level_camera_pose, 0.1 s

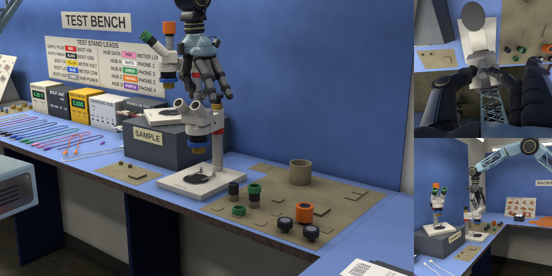R -32 296 1468, 4 100 -2, 68 -4 -73, 21, tips 0 -23 176, 30 101 174, 0 21 178, -30 94 176. Base. Camera 599, 0 29 96, 100 2 0
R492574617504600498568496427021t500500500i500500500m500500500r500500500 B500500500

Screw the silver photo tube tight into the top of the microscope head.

R492574617503600498563497423006t500520492i500506495m500472487
